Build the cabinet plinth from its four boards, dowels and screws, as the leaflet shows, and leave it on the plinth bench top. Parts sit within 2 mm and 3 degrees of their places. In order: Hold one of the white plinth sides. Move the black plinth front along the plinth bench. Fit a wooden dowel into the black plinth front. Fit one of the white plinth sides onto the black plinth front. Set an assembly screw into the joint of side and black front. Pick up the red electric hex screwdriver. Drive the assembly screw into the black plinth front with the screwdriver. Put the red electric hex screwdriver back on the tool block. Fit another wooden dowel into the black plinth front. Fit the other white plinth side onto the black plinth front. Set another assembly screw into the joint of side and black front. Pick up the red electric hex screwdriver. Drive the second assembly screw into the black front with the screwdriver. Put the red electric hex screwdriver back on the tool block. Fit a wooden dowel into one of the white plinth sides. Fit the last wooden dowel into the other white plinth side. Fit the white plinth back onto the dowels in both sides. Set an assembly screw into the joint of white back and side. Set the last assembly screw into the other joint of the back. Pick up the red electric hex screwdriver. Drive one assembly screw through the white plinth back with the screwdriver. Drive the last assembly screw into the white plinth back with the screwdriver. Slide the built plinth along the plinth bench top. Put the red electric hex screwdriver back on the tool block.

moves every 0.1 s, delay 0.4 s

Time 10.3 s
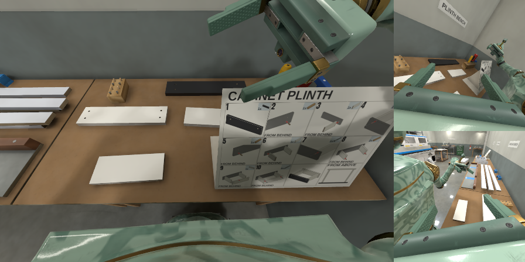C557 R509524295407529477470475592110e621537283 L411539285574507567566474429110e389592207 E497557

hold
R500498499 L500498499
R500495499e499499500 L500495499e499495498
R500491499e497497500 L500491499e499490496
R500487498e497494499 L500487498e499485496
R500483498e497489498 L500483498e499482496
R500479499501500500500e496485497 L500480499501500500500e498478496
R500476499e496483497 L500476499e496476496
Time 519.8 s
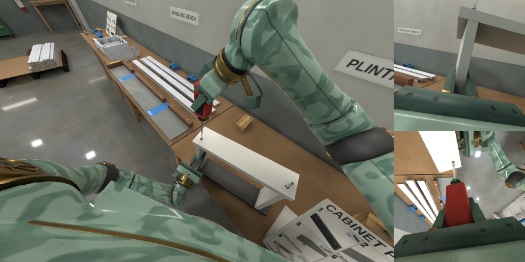C551 R502564327459587527443499418042e579555285 L505633328551463577584502445017e424606288 E521551

R500502501
R500502501
R500502500
R500503500
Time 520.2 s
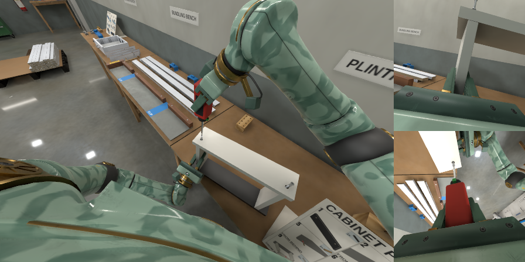C551 R502565327458587528443499418042e579556284 L505633328551463577584502445017e424606288 E521551

hold
R500503501
hold
R500503501
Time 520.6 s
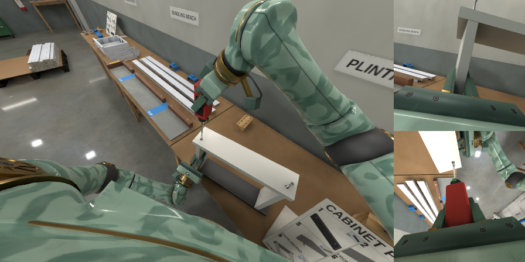C551 R502565327458587527443499418042e579556284 L505633328551463577584502445017e424606288 E521551

R500504501
Re497507499
hold
R500504501
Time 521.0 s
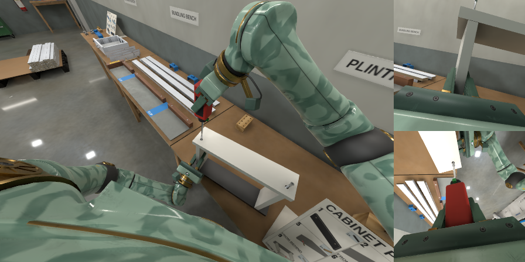C551 R502565327458587527443499418042e579556284 L505633328552462577584502445017e424606288 E521551

hold
R500504501
R500505501
hold
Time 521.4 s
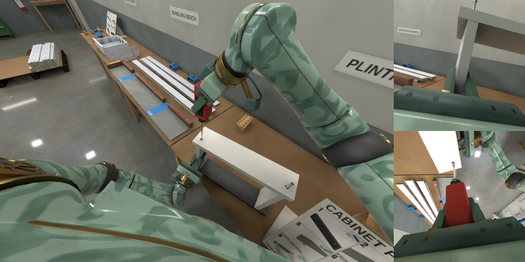C551 R502566327458587527443499418042e578558284 L505633328552462577584502445017e424606288 E521551

R500505501
hold
R499506501
L500500499500500500500
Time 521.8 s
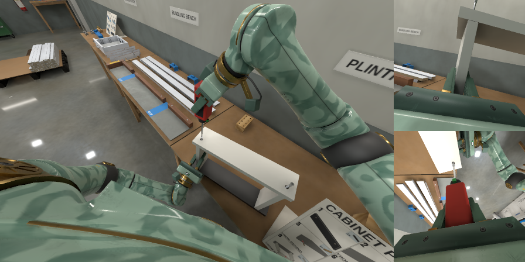C551 R502566327458587527443499418042e578558284 L505633328552462577584502445017e424606288 E521551

R500506501
R500507501
hold
hold
